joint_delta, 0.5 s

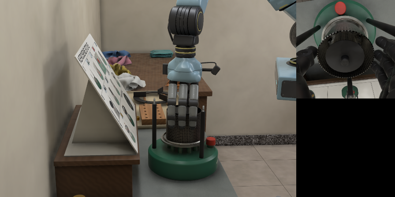R joints -11 37 48 115 -38 45 -16, 449 443 973, 0 2 -100, -13 99 2, 120, tips 0 -72 176, 30 69 178, 0 72 178, -30 69 178. Torso joints 522. Base. Camera 241 1598 1369, 25 -92 -29, -96 -27 0

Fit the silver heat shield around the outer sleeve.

R552451548485559554443499t500499500i500500500m500499501r500501500 B500500500
